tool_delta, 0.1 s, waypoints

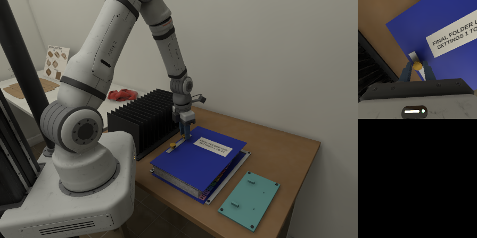R -16 532 805, -1 100 -1, 46 -1 -89, 30. Base. Camera 609, -4 49 87, 100 8 0

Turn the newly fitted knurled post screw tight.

R500500500500500500470 B500500500
